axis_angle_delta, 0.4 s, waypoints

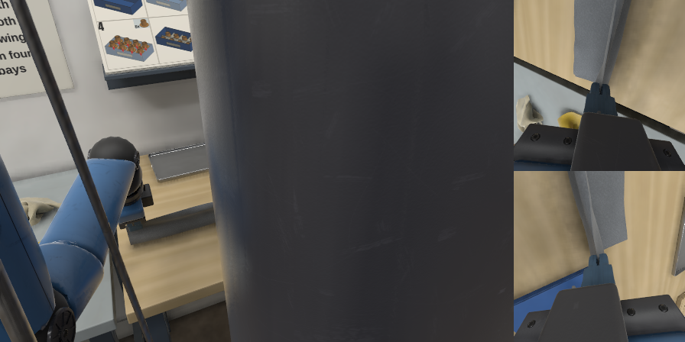R 466 -133 67, 45 0 -89, 89 0 45, 2. L 465 122 68, 46 0 -89, -89 0 -46, 2. Base. Camera -201 89 500, 83 -32 -47, -38 -92 -5

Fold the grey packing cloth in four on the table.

right position: -2.6 0.1 -2.1; rotation: -0.01 -1.00 0.00 7.3; gripper: 0.0
left position: -2.7 0.1 -2.1; rotation: -0.02 -1.00 -0.05 7.4; gripper: 0.1
base: 0.0 0.0 0.0
